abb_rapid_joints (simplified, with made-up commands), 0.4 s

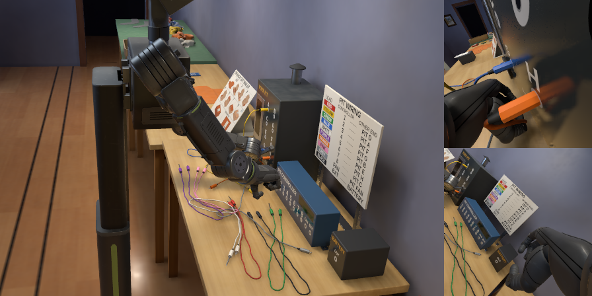R joints 29 127 -82 132 -126 -24 -158, 298 -401 345, 31 14 -94, 85 40 34, 13, tips 14 22 91, 14 58 91, 6 37 62, -9 34 56, -18 33 50. L joints 16 13 -22 62 -28 -67 127, 532 313 31, 42 1 -91, 0 -100 -1, 1, tips 14 -29 90, 16 -49 92, 5 -38 53, -8 -35 47, -18 -35 43. Torso joints 934. Base. Camera -109 -1468 994, 23 88 -42, 97 -22 5
T_ROB_R: MoveAbsJ [28.7,126.6,-81.7,131.6,-126.0,-24.5,-157.9], v10, fine, tool0;
T_ROB_R: g_MoveTo 13.2;
T_ROB_R: Set_thumb [14.0,21.5,90.7];
T_ROB_R: Set_index [14.4,57.7,91.5];
T_ROB_R: Set_middle [5.6,37.0,62.0];
T_ROB_R: Set_ring [-8.5,34.0,55.6];
T_ROB_R: Set_little [-18.2,32.9,49.7];
T_ROB_L: MoveAbsJ [16.0,12.7,-21.5,62.4,-28.2,-67.4,127.5], v10, fine, tool0;
T_ROB_L: g_MoveTo 1.0;
T_ROB_L: Set_thumb [13.8,-29.4,89.6];
T_ROB_L: Set_index [15.7,-48.5,91.9];
T_ROB_L: Set_middle [5.5,-37.6,52.9];
T_ROB_L: Set_ring [-8.2,-35.4,47.4];
T_ROB_L: Set_little [-18.3,-35.0,42.9];
Set_torso [934.3];
Set_base [0.0,0.0,0.0];

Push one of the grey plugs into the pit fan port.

T_ROB_R: MoveAbsJ [28.5,126.4,-81.4,131.4,-126.0,-24.3,-157.7], v10, fine, tool0;
T_ROB_R: g_MoveTo 13.3;
T_ROB_R: Set_thumb [14.1,22.0,90.7];
T_ROB_R: Set_index [14.1,57.2,91.4];
T_ROB_R: Set_middle [5.6,36.8,61.5];
T_ROB_R: Set_ring [-8.5,34.0,55.7];
T_ROB_R: Set_little [-17.9,33.0,49.0];
T_ROB_L: MoveAbsJ [15.3,14.1,-15.7,65.3,-14.7,-63.7,120.1], v60, fine, tool0;
T_ROB_L: g_MoveTo 0.0;
T_ROB_L: Set_thumb [16.6,-44.7,81.0];
T_ROB_L: Set_index [18.6,-31.7,81.6];
T_ROB_L: Set_middle [5.5,-37.1,53.5];
T_ROB_L: Set_ring [-8.3,-35.1,47.6];
T_ROB_L: Set_little [-18.0,-35.1,42.8];
Set_base [0.1,0.0,0.0];
